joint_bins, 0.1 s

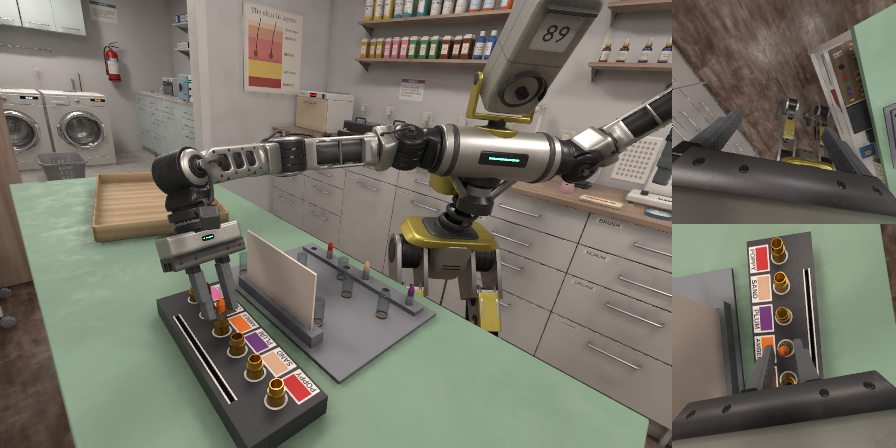R joints 59 77 -51 57 -77 85 -69, 445 -577 76, 30 30 -90, 71 -70 0, 27. L joints -17 136 46 110 138 -92 46, 337 222 305, 0 0 -100, 0 -100 0, 110. Torso joints 326. Base. Camera 883 -457 398, -92 9 -37, 6 99 9

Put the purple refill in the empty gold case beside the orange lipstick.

131 128 129 129 126 131 130 62 128 128 128 128 128 128 128 255 128 128 128 128
